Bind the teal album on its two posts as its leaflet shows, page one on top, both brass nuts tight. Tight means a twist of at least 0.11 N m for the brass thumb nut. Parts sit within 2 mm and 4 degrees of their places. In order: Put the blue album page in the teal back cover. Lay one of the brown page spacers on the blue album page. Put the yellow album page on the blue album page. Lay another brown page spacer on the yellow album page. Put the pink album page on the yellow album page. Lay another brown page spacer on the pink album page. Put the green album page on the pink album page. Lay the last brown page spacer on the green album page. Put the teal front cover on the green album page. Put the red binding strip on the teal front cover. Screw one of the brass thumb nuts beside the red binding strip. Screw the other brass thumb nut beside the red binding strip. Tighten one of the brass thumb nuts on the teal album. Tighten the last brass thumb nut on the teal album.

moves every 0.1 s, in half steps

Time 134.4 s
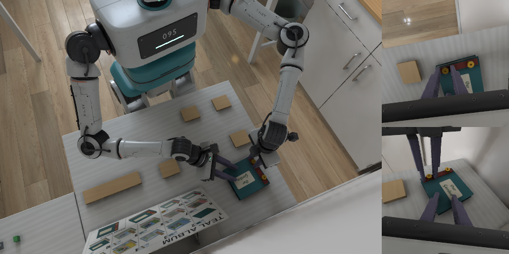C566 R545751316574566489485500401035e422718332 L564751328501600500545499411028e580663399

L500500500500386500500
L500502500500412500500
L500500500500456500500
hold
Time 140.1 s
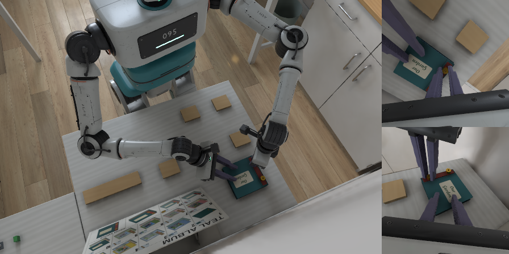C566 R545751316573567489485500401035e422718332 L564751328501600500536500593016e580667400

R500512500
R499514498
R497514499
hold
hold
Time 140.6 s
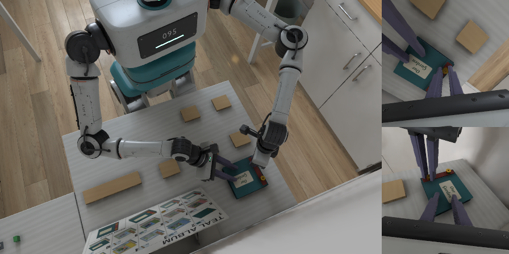C566 R545751316574566489485500401035e421718332 L564751328501600500536500593016e580667399

L500500500500542500500
L500500500501586502500
L500500500503604501500
L500502500502598499500
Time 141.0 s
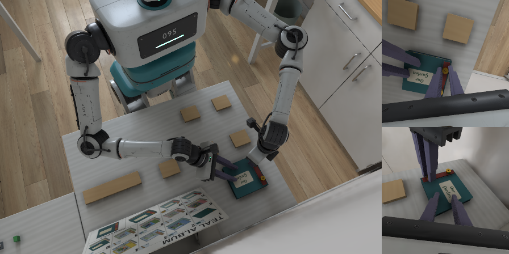C566 R545751316575566489485500401035e421718332 L564751328500600500570500571018e580667399

L500502500500562500500
hold
hold
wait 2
L500500500500500500516
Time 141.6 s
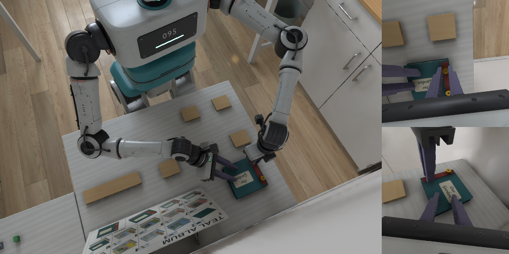C566 R545751316575566489485500401035e421718332 L564751328500600500591500541016e580667400

hold
hold
hold
L502500499500492500500
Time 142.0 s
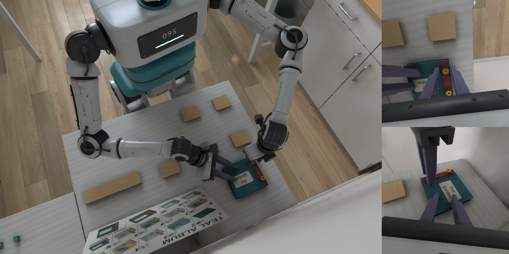C566 R545751316575566489485500401035e421718332 L564751328500600500591500541032e580667400

L502492499500454500500
L502484495500414500500e498484496
L509482475500396500500
L521484452500394500500
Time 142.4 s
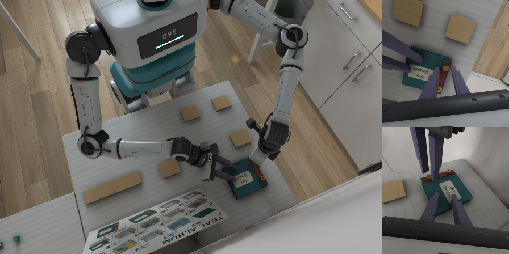C566 R545751316575566489485500401035e421719332 L564748327500600500565500576032e579665398

L526492439500392500500
L527500436500392500500
L520508450499392498500
L514514468499392498500
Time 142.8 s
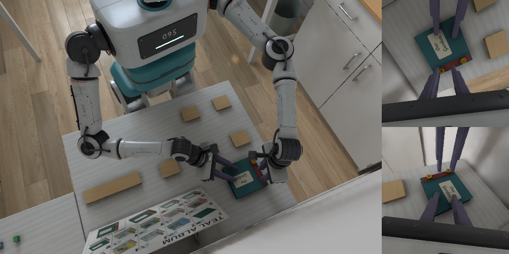C566 R545751316575566489485500401035e421719332 L570747314500600501479499598032e567668388

L509516485499394498500
L502516495499394498500
L501510497499392498500
L501506497499392498500
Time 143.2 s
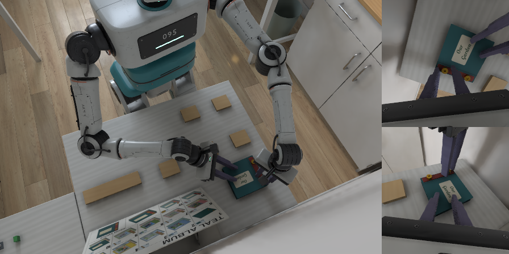C566 R545751316575566489485500401035e421719332 L571750312500600501414500551032e563670385

L501502497497392499500
L500502500497392499500
L503500501500392500500
L500500500500392500500
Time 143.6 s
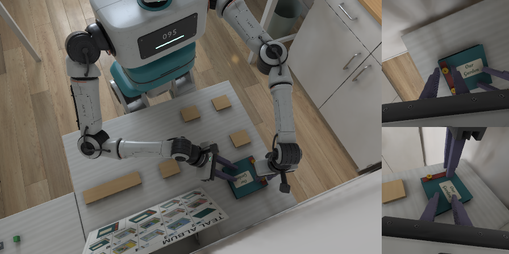C566 R545751316575566489485500401035e421719332 L571750312500600500404500472032e564670386

L499500498500392500500
L502500499500392500500
L502502499500392500500
L500502500500400500500
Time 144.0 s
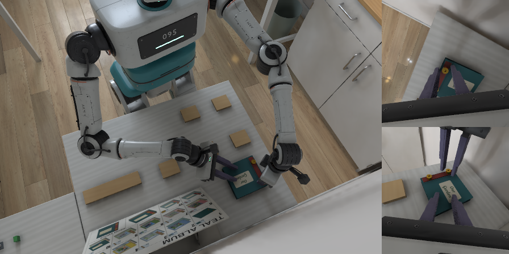C566 R545751316575566489485500401035e421719332 L571750312500600500455500411032e564670386

L500500500500438500500
L500500500500478500500
hold
hold
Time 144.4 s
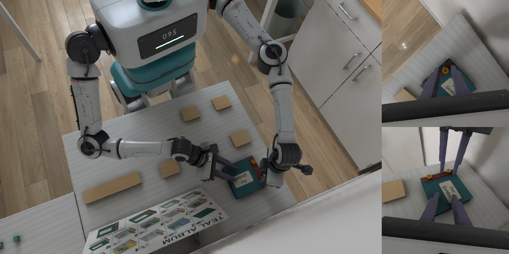C566 R545751316575566489485500401035e421719332 L571750312500600500481500402032e564669386

L501500497500502500468
hold
L500502500
hold
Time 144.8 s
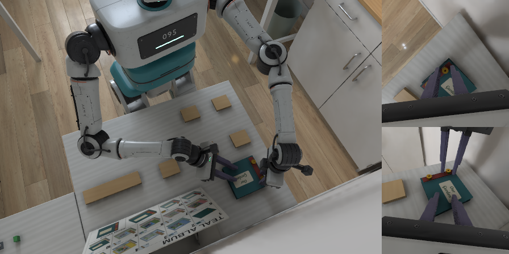C566 R545751316575566489485500401035e421719332 L571750312500600500481500402019e564669386

hold
hold
L500500500500506500500
L500500500500546500500
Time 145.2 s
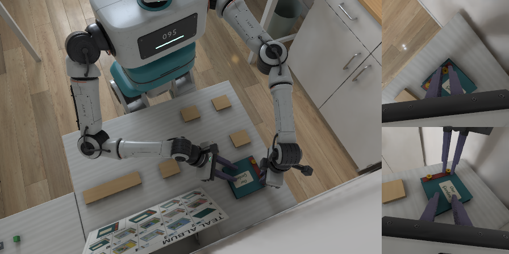C566 R545751316575566489485500401035e421719332 L571750312501600500474500403017e564669386

L500500500500588500500
L500500500500608500500
L500500500502612499500
L499500498502612499500
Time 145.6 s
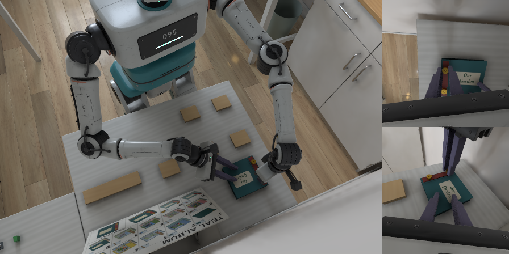C566 R545751316575566489485500401035e421719332 L571750312501600500412501452017e564670386

L499502498501610502500
L499502498501610502500
L499500498500612500500
L499500498500612500500
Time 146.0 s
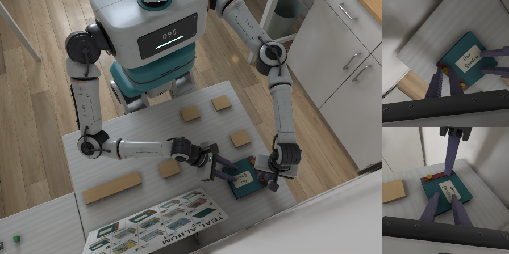C566 R545751316575566489485500401035e421719332 L571750312501600500406501533017e564670386

L499502498500612500500
L500502500500612500500
L500500500501612502500
L500500500501612502500
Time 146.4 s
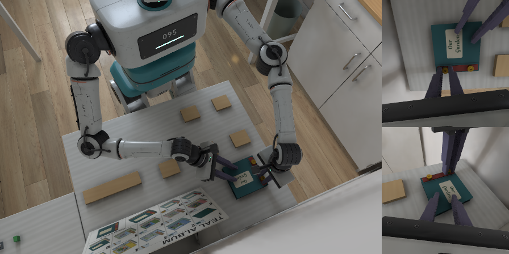C566 R545751316575566489485500401035e421719332 L571750312500600500462500593017e564671386

L500500500500610500500
L498502501502610499500
L498502501502612499500
L498500501500612500500
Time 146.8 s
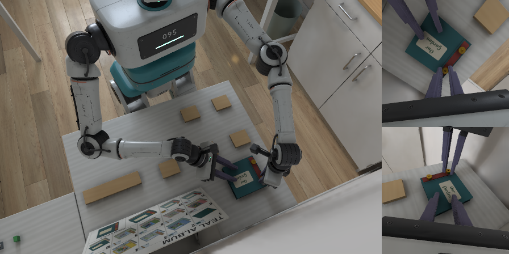C566 R545751316575566489485500401035e421719332 L571750312501600500534500594017e564671386

L500500500501612502500
L500502500503612501500
L500500500502604499511
L500500500500564500500
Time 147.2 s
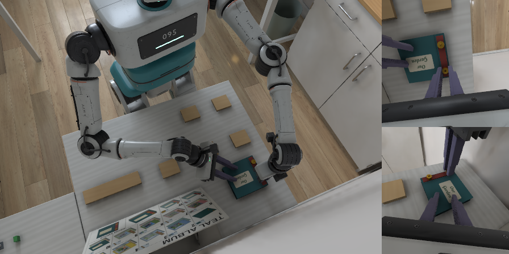C566 R545751316575566489485500401035e421719332 L571750312500600500594500533017e564671386

L500500500500522500500
hold
L502500499500492500500
L500502500500450500500
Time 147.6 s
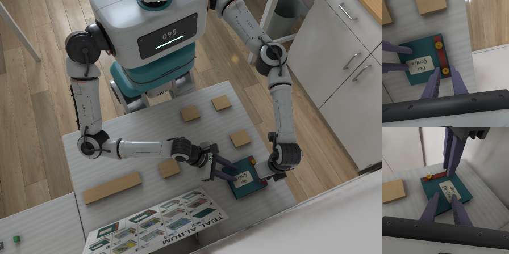C566 R545751316575566489485500401035e421719332 L571750312500600500593500536028e564671386

L500502500500406500500
L502502499500388500500
L502500499500384500500e499492498
L499500498500384500500
